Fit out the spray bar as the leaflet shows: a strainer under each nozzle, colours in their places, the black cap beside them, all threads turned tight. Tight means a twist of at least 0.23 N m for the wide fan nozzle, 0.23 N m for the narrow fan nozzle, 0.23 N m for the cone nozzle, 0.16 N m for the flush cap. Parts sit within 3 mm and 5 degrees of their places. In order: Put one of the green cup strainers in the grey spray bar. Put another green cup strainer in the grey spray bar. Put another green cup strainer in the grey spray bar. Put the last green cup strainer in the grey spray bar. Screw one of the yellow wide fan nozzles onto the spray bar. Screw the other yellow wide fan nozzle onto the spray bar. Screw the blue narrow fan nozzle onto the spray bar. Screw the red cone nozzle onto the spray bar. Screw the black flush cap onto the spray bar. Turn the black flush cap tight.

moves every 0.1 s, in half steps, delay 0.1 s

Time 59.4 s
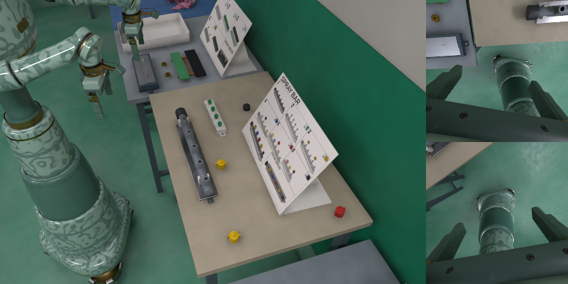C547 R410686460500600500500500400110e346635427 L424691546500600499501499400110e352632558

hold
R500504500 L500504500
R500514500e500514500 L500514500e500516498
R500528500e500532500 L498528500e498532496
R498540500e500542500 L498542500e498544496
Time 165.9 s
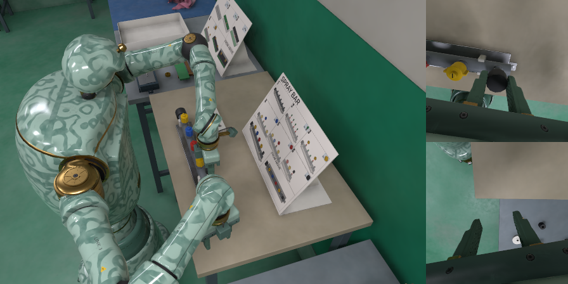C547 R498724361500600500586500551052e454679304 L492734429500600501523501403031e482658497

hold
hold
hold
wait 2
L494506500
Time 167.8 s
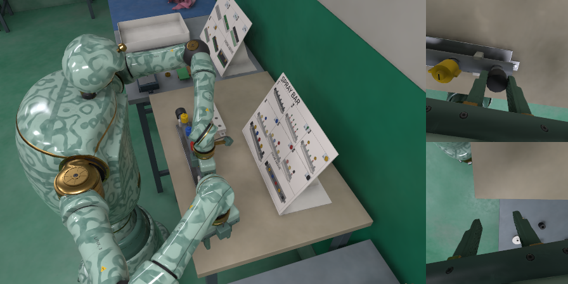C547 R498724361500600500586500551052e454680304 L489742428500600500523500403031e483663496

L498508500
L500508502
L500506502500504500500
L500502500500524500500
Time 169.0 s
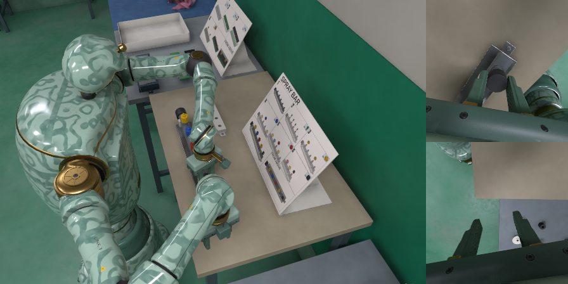C547 R498724361500600500586500551052e454680304 L489744428500600500411500454031e484677499

L500502500500610500500e498544506
L500502500500610500500
L500500500500610500500
L500500500500608500500
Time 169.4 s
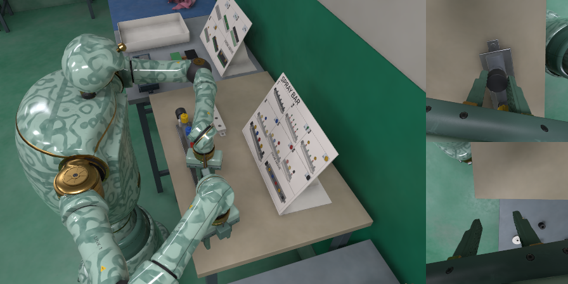C547 R498724361500600500586500551052e454679304 L489744428500600500405500532031e484685500

L500500500500610500500e496542502
L500500500500610500500
L500500500500610500500
L500500500500608500500
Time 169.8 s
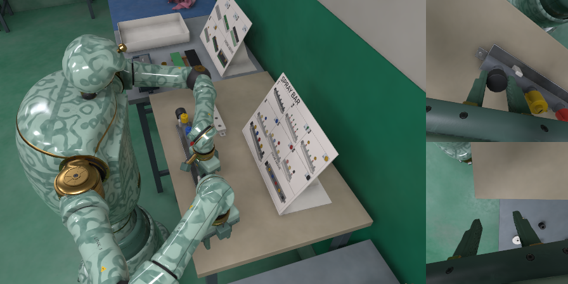C547 R498724361500600500586500551052e454680304 L489744428500600499458501591031e483693501

L500500500502608500500e493538493
L500500500502608500500
L500500500500608500500
L500500500500608500500
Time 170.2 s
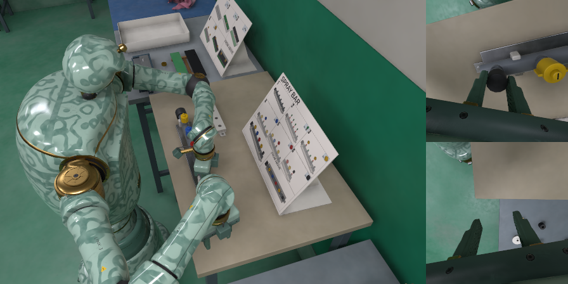C547 R498724361500600500586500551052e454680304 L489744428500600499536501593031e481701500

L500500500502608500500e487536489
L500500500502610500500
L500500500500604500500
L500500500500588500500
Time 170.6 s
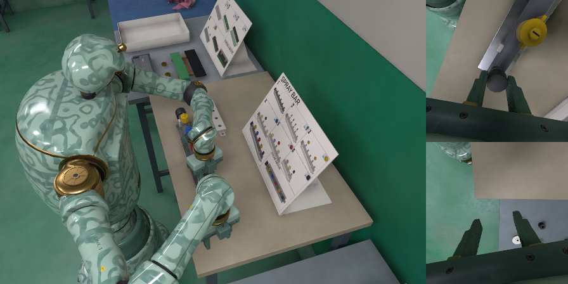C547 R498724361500600500586500551052e454679304 L489744428499600500592501540031e478708498

L500500500500566500500e498508496
L500500500500538500500
hold
hold
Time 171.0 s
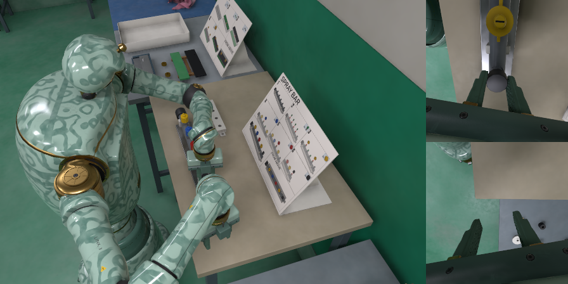C547 R498724361500600500586500551052e454680304 L489744428499600500600501509031e478709497

hold
L500500500500500500511
hold
hold
hold
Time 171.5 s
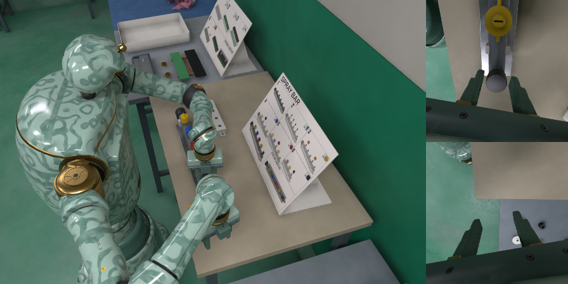C547 R498724361500600500586500551052e454680304 L489744428499600500600501509042e478709497

L498498500500486500500
L498498500500464500500
L500500500500438498500
L500500500500414498500
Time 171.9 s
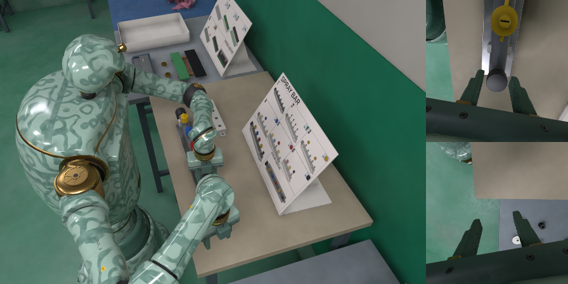C547 R498724361500600500586500551052e454680304 L489744428499600500596501527042e479706498

L500498500500400500500
L498498500498396500500e509468509
L498498502500396500500
L498498502500396500500
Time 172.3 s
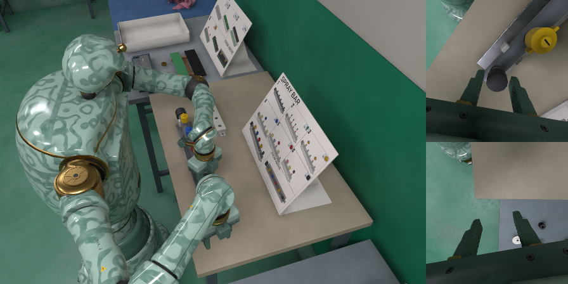C547 R498724361500600500586500551052e454680304 L489744428500600500554500584042e481699500

L500498500500396500500e508470505
L500498500500396500500
L500500500500396500500
L500498500500396500500
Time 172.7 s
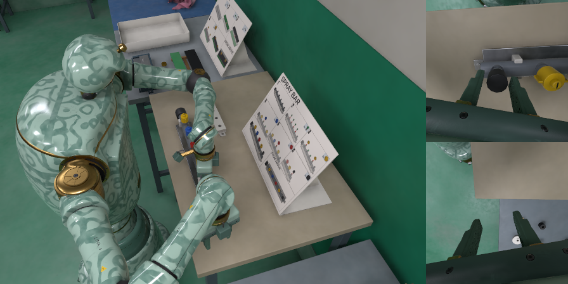C547 R498724361500600500586500551052e454680304 L489744428500600500480500598042e483692500

L498498500500396500500
L498498500500396500500e504470500
L500498500500396500500
L500498502500396500500
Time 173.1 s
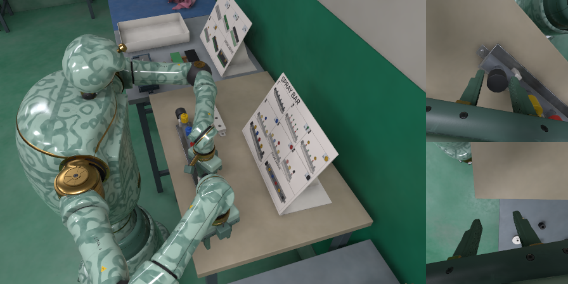C547 R498724361500600500586500551052e454680304 L489744428500600500417500556042e484684500

L500498502500396498500
L498498500500396500500
L498498500500396500500e500472496
L500498500500398500500
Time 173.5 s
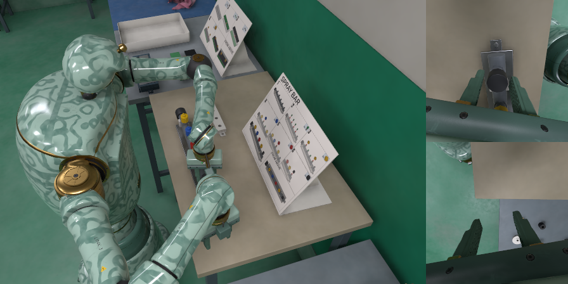C547 R498724361500600500586500551052e454680304 L489744428500600500402500482042e484677499

L498500500500398500500
L498500500500396500500
L498498500500396500500
L500498500498394500500
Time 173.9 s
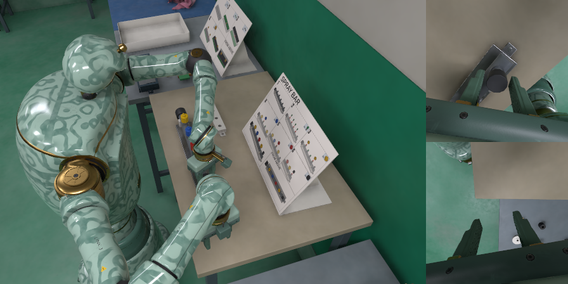C547 R498724361500600500586500551052e454680304 L489744428500600501441501419042e484669497

L500498500498406500500
L498498502500426500500
L498498500500452500500
L500498500500478500500
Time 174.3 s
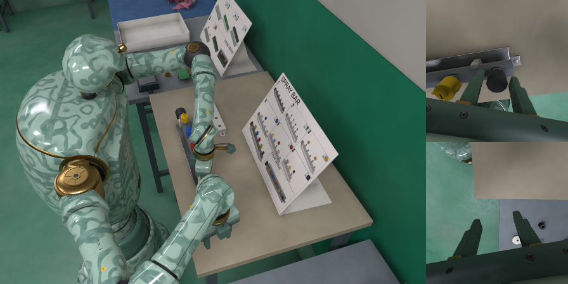C547 R498724361500600500586500551052e454680304 L489744428500600500500500400042e483663496

hold
hold
L498500500500500500460
L498500500500500500460
